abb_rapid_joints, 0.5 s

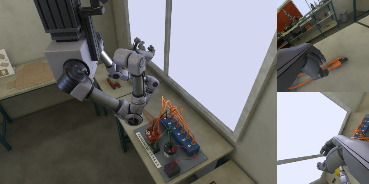R joints 45 3 135 -121 107 -54, 385 -5 1544, 6 100 7, 77 -1 -63, 29, tips 15 24 124, 22 69 125, 5 69 126, -11 40 66, -27 37 59. L joints 14 14 55 -151 104 31, 339 258 873, -4 6 -100, 78 62 0, 24, tips 15 -28 124, 22 -66 125, 5 -66 125, -11 -40 66, -27 -38 59. Torso joints 759. Base. Camera 369 -908 1983, -4 77 -64, 100 0 -6
T_ROB_R: MoveAbsJ [44.7,3.0,135.0,-120.6,107.2,-53.8], vmax, fine, tool0;
T_ROB_R: g_MoveTo 29.3;
T_ROB_R: Set_thumb [14.8,24.3,124.0];
T_ROB_R: Set_index [22.4,68.6,125.1];
T_ROB_R: Set_middle [5.0,68.7,125.6];
T_ROB_R: Set_ring [-11.3,39.8,66.2];
T_ROB_R: Set_little [-27.0,37.2,59.2];
T_ROB_L: MoveAbsJ [13.7,14.4,55.3,-150.6,104.2,30.6], vmax, fine, tool0;
T_ROB_L: g_MoveTo 23.8;
T_ROB_L: Set_thumb [14.7,-27.6,124.2];
T_ROB_L: Set_index [22.2,-66.4,125.2];
T_ROB_L: Set_middle [5.0,-66.3,125.1];
T_ROB_L: Set_ring [-11.3,-40.0,65.8];
T_ROB_L: Set_little [-27.1,-37.7,59.5];
Set_torso [758.6];
Set_base [0.0,0.0,0.0];

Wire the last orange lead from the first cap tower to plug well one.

T_ROB_R: Set_thumb [15.3,24.4,123.9];
T_ROB_R: Set_index [22.6,69.3,124.6];
T_ROB_R: Set_middle [5.0,68.5,125.1];
T_ROB_R: Set_ring [-11.5,40.2,65.5];
T_ROB_R: Set_little [-27.5,37.0,59.3];
T_ROB_L: MoveAbsJ [14.4,16.2,48.7,-151.2,100.1,25.6], vmax, fine, tool0;
T_ROB_L: g_MoveTo 23.7;
T_ROB_L: Set_thumb [15.1,-27.5,124.2];
T_ROB_L: Set_index [22.2,-67.1,125.1];
T_ROB_L: Set_middle [5.0,-66.9,125.1];
T_ROB_L: Set_ring [-11.6,-40.0,65.9];
T_ROB_L: Set_little [-27.3,-37.6,59.1];
Set_base [0.1,0.0,0.0];
